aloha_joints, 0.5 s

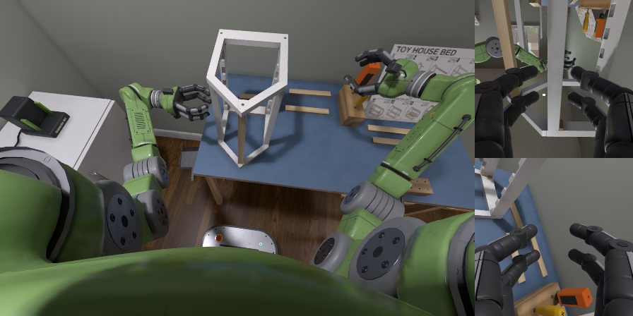R joints 33 2 60 64 98 -111 26, 625 -288 326, 70 59 -39, 65 -30 70, 38, tips 19 -27 147, 18 27 146, -18 27 146, -18 -27 147. L joints 27 16 27 55 162 -157 -104, 524 170 230, 1 -100 0, 100 1 0, 38, tips 19 27 146, 18 -27 147, -18 -27 146, -18 27 146. Torso joints 661. Base. Camera 95 7 726, 43 6 -90, 13 -99 0
[0.472, 0.275, 0.467, 0.965, 2.822, -2.739, -1.808, 0.30, 0.019, 0.027, 0.146, 0.018, -0.027, 0.147, -0.018, -0.027, 0.146, -0.018, 0.027, 0.146, 0.578, 0.036, 1.053, 1.125, 1.709, -1.944, 0.462, 0.30, 0.019, -0.027, 0.147, 0.018, 0.027, 0.146, -0.018, 0.027, 0.146, -0.018, -0.027, 0.147, 0.661, 0.000, 0.000, 0.000]

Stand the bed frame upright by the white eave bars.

[0.473, 0.277, 0.466, 0.964, 2.819, -2.737, -1.810, 0.30, 0.019, 0.027, 0.146, 0.018, -0.027, 0.146, -0.018, -0.027, 0.146, -0.018, 0.027, 0.146, 0.562, -0.023, 0.952, 1.203, 2.035, -2.103, -0.077, 0.30, 0.019, -0.027, 0.147, 0.018, 0.027, 0.147, -0.018, 0.027, 0.147, -0.018, -0.027, 0.147, 0.661, 0.000, 0.000, 0.000]
